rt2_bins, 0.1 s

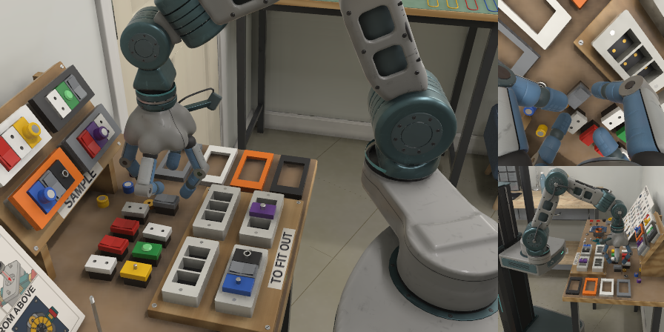R 513 48 909, 0 0 -100, -30 95 0, 48, tips 0 -33 129, 32 0 158, 0 34 127, -33 0 158. Base. Camera 37 584 1453, 41 -70 -58, -86 -51 0

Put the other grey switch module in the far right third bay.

0 130 127 125 128 128 128 179 128 128 128 128 128 128 128 128 128 128 128 128 128 128 128
